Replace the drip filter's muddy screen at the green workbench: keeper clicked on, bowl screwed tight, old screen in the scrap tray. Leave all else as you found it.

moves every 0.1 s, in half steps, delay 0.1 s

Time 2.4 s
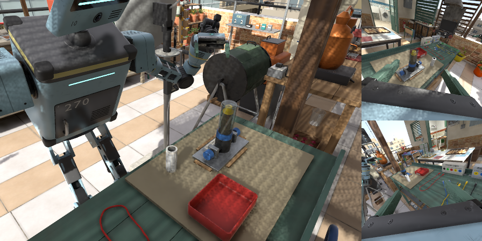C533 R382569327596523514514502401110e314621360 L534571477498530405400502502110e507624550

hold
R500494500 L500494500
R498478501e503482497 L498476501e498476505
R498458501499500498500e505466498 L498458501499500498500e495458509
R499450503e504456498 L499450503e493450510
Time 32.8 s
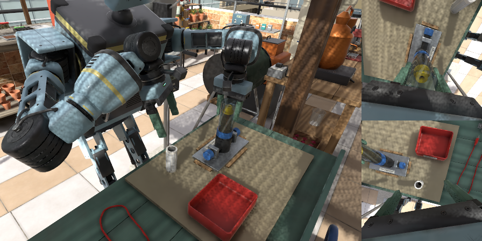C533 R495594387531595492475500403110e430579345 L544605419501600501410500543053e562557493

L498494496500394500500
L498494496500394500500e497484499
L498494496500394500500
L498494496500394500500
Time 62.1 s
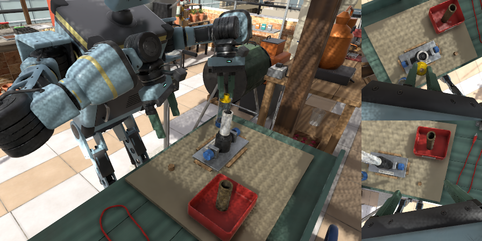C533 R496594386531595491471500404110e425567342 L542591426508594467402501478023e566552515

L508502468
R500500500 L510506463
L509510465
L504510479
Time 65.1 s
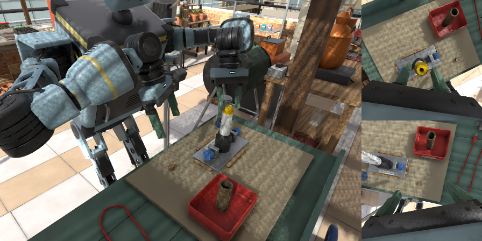C533 R496594386531595491471500404110e425567342 L544597418509594468403501477048e565554508

L499460551514478507500e496466521
L500476579517474508500
L501494596517474508500
L502506602517476508500
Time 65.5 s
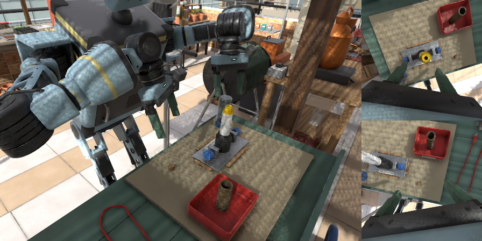C533 R495594386531595491471500404110e425567342 L544588431508598480409499459080e565548516

L502512604517476508500
L511522598517474508500
L522536589519474509500
L527542571517476508500e498520554
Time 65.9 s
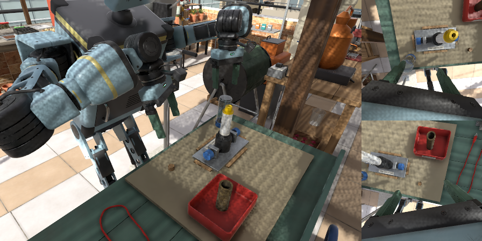C533 R496594386531595491471500404110e425567342 L545591450505599491417499445080e565550528

L524536549511482506500e495514539
L516524526506490504500
L506512508
hold
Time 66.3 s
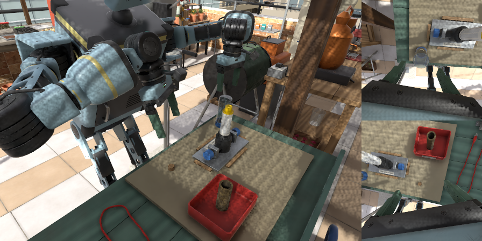C533 R496594387531595491471500404110e425567342 L550598462501600500425501434080e564554537

L500500500
hold
L500514500502500499497
L499542498
L501570497500500500500
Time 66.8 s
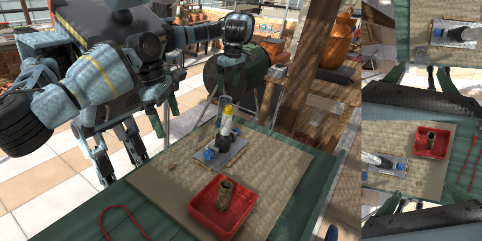C533 R496594387531595491471500404110e425567342 L550600462501600501425501434079e564554537

L500592500
L500588500
L500568500e502524499
L499542498e501508502
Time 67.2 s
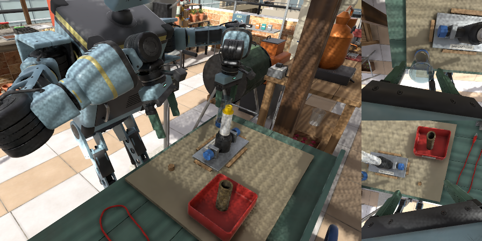C533 R496594387531595491471500404110e425567342 L550617462501600501425502434077e565562537

L499518498
L500504500
L500502500
hold
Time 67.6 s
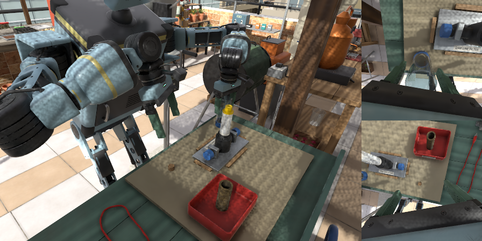C533 R496594387531595491471500404110e425567342 L550623462501600501425502434077e565563537

L500500500500500500460
L500500500500500500460
L500500500500500500460
L500500500500500500460
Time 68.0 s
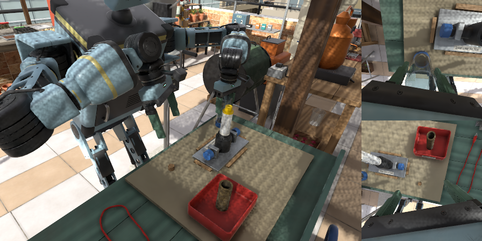C533 R496594386531595491471500404110e425567342 L550623462501600501425502434057e565563537

L500500500500500500490
L500500500500500500490
L500500500500500500490
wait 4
L500476500500496500500
L500450500500488500500
L500434500500478500500
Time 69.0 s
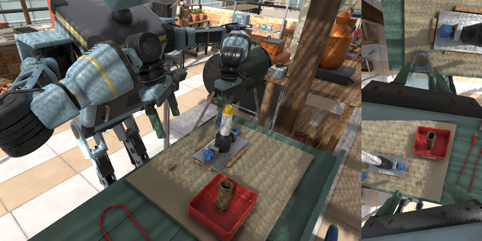C533 R496594386531595491471500404110e425567342 L550620462501600501427501432053e565563537

L498428501500468500500
L498424501500464500500
L500424500500462500500
L499428494500462500500
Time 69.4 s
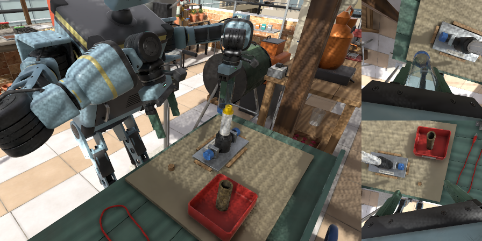C533 R496594386531595491471500404110e425567342 L550604462501600501445501416053e564557537

Re500498500 L499432487500462500500e497462484
L498438481500464500500e497462477
L497442473500464500500e497464469
R500500500 L495446465500462500500
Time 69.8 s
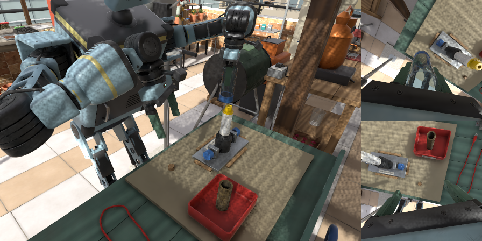C533 R496594387531595491471500404110e425567342 L550589458501600501471501404053e564549533

L494450457500462500500
L493460449500464500500
L491462440500464500500
L491466434500462500500
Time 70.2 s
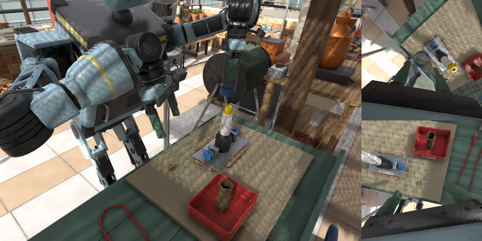C533 R496594387531595491471500404110e425567342 L548579448501600501499501400053e563542523

L490468432500462500500
L490474432500462500500
L492480432500464500500
L492490432497464499500
